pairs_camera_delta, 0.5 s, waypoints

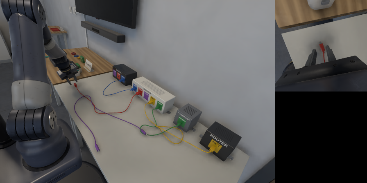R -461 -72 940, -4 58 82, 76 -51 40, 34. Base. Camera 550, 10 -83 -55

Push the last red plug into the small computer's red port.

position x=-4 y=+16 z=+9 rotation rx=+0.5 ry=-1.3 rz=-1.6 grip=-10
